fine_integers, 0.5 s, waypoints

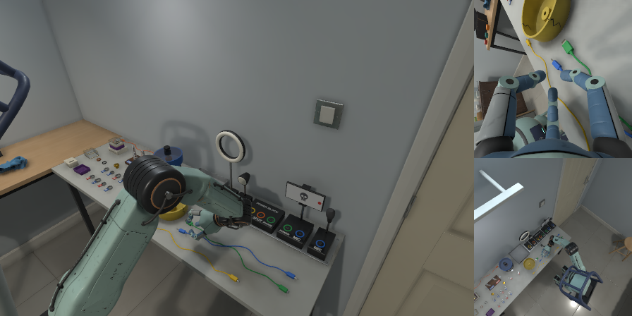R 434 98 69, -11 78 -62, 9 -61 -79, 29, tips 0 -22 147, 20 11 147, -19 11 147. Base. Camera -35 -437 818, 68 48 -54, 57 -82 -1
43388,9804,6851,-22335,-1583,725,2875,0,-2226,14671,1972,1096,14663,-1944,1092,14663,0,0,0

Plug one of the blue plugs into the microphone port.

42686,14819,2864,-22325,-1786,836,2897,0,-2235,14671,1996,1119,14675,-1969,1115,14675,-18,2,0
